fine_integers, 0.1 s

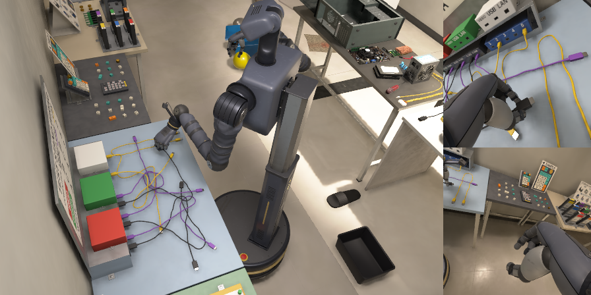R 367 -398 294, -9 18 -98, 90 43 0, 16, tips 15 25 125, 15 69 126, 7 43 74, -10 40 66, -22 39 60. L 450 166 43, 7 -2 -100, -30 -95 0, 4, tips 15 -35 124, 15 -63 126, 7 -44 63, -10 -41 57, -22 -41 51. Base. Camera -358 1142 1423, 30 -60 -74, -87 -49 5
36694,-39779,29441,-15834,-25121,-1540,1606,1470,2486,12462,1505,6879,12553,661,4305,7355,-982,4036,6582,-2156,3938,5982,45045,16622,4290,30915,-4771,1102,375,1523,-3498,12431,1525,-6306,12645,650,-4439,6314,-1010,-4133,5677,-2159,-4112,5144,0,0,0

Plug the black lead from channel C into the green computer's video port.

36673,-39767,29432,-15834,-25120,-1548,1550,1484,2537,12417,1493,6896,12552,656,4316,7378,-985,4043,6568,-2132,3917,5926,44925,16880,5183,30987,-4647,1212,0,1923,-6598,11031,2225,-2906,11045,650,-4539,6214,-1048,-4164,5663,-2126,-4127,5089,25,2,0
